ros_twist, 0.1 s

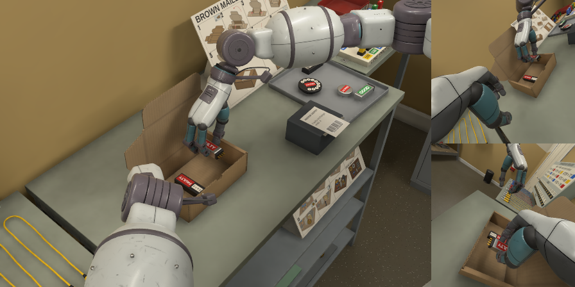R 746 -17 108, -1 0 -100, 6 100 0, 23, tips 22 35 153, 29 78 154, 6 79 154. L 671 249 155, 15 -9 -98, -85 49 -17, 47, tips 22 -24 153, 30 -92 154, 6 -92 155. Base. Camera 141 670 952, 48 -56 -68, -76 -65 0

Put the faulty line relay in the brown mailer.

right_twist: {linear: {x: 0.010, y: 0.040, z: -0.003}, angular: {x: 0.00, y: 0.02, z: 0.16}}
right_gripper: {position: 0.008}
right_thumb: {thumb_x: 0.000, thumb_y: 0.000, thumb_z: 0.000}
right_index: {index_x: 0.000, index_y: 0.000, index_z: 0.000}
right_middle: {middle_x: 0.000, middle_y: 0.000, middle_z: 0.000}
left_twist: {linear: {x: 0.000, y: 0.000, z: 0.000}, angular: {x: 0.00, y: 0.00, z: 0.00}}
left_gripper: {position: 0.047}
left_thumb: {thumb_x: 0.000, thumb_y: 0.000, thumb_z: 0.000}
left_index: {index_x: 0.000, index_y: 0.000, index_z: 0.000}
left_middle: {middle_x: 0.000, middle_y: 0.000, middle_z: 0.000}
cmd_vel: {linear: {x: 0.000, y: 0.000}, angular: {z: 0.00}}
